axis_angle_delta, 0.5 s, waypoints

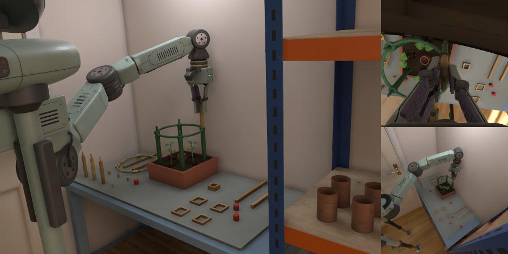R 829 -104 270, -1 1 -100, -4 -100 -1, 11. Base. Camera -314 -734 543, 83 50 -25, 50 -87 -7

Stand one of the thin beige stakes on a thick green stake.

position: 0.0 0.0 0.0; rotation: -0.92 -0.36 -0.16 0.8; gripper: 2.3
base: 0.0 0.0 0.0
